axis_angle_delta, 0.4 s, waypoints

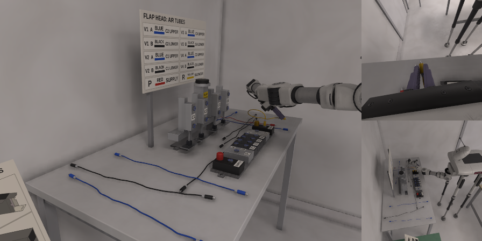R 578 -520 935, -71 -11 -69, -16 99 0, 10. Base. Camera 350 891 1300, 50 -82 -28, -85 -53 1

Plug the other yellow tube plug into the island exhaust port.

position: 1.3 3.1 11.7; rotation: 0.13 -0.99 -0.09 26.0; gripper: 0.0
base: 0.0 0.0 0.0
